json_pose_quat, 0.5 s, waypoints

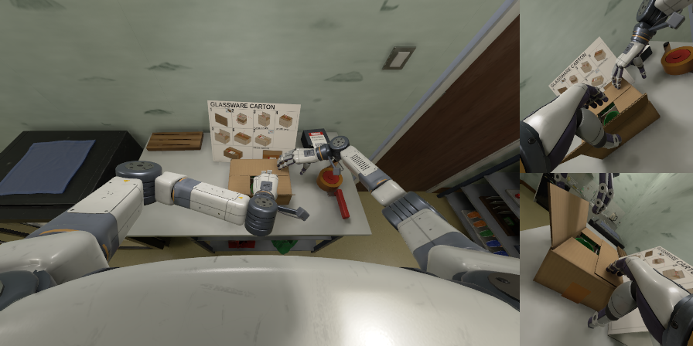R 555 -140 95, 2 39 -92, 2 92 39, 96, tips 16 -13 123, 21 101 125, 4 106 126, -13 107 122, -29 105 102. L 399 -37 188, 24 -3 -97, -96 13 -24, 73, tips 15 -3 124, 21 -91 126, 4 -91 125, -12 -91 122, -28 -92 108. Base. Head 0 57. Camera 118 1 746, 54 0 -84, 0 -100 0
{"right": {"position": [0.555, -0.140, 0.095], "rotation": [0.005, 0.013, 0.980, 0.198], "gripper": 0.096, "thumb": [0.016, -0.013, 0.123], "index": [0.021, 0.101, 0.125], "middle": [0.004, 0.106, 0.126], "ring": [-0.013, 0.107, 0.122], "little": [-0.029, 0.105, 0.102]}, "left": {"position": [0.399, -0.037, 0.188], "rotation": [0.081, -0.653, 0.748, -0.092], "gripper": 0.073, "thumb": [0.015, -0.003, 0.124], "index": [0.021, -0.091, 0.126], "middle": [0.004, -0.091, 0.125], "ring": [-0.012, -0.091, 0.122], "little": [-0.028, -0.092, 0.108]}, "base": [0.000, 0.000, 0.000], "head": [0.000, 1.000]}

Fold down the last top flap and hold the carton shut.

{"right": {"position": [0.555, -0.141, 0.091], "rotation": [0.003, 0.014, 0.981, 0.191], "gripper": 0.086, "index": [0.020, 0.091, 0.127], "ring": [-0.013, 0.107, 0.121], "little": [-0.028, 0.105, 0.102]}, "left": {"position": [0.468, -0.036, 0.190], "rotation": [0.040, -0.658, 0.751, -0.045], "gripper": 0.063, "thumb": [0.015, -0.013, 0.124], "index": [0.021, -0.087, 0.126], "middle": [0.004, -0.088, 0.125], "ring": [-0.012, -0.086, 0.122], "little": [-0.028, -0.088, 0.109]}, "head": [0.001, 1.000]}
